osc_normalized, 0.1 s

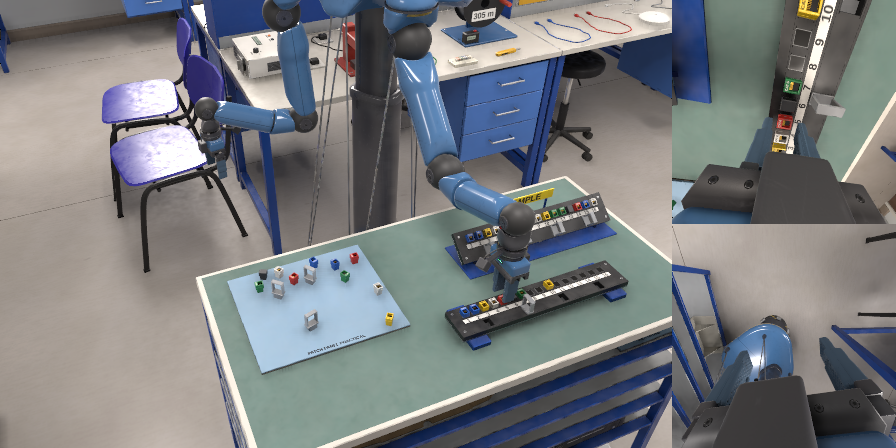R 271 -399 -7, 0 0 -100, -42 -91 0, 94. L 397 670 70, 1 1 -100, 57 82 1, 32. Base. Camera 1506 953 1148, -64 -45 -62, -56 83 -3

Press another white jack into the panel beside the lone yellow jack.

[0.000, 0.000, 0.000, 0.000, 0.000, 0.000, -1.00, 0.036, -0.084, 0.016, 0.024, -0.012, 0.015, 0.32, 0.000, 0.000, 0.000]
